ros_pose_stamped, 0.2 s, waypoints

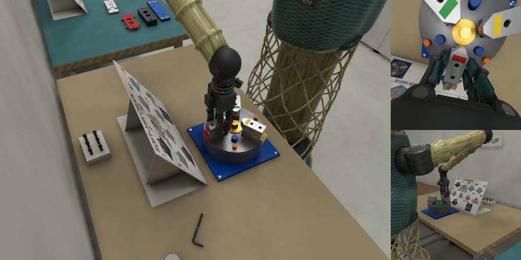R 647 -49 144, 0 0 -100, 48 88 0, 43. Base. Camera 1197 246 832, -53 -37 -76, -58 81 1
pose: {position: {x: 0.6471, y: -0.0489, z: 0.1444}, orientation: {x: 0.247, y: 0.969, z: 0.001, w: 0.001}}
gripper: {position: 0.0428}
base: {forward: 0.0000, left: 0.0000, turn_left: 0.000}

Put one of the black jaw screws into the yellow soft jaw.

pose: {position: {x: 0.6471, y: -0.0489, z: 0.1442}, orientation: {x: 0.247, y: 0.969, z: 0.001, w: 0.001}}
gripper: {position: 0.0487}
base: {forward: 0.0000, left: 0.0000, turn_left: 0.001}
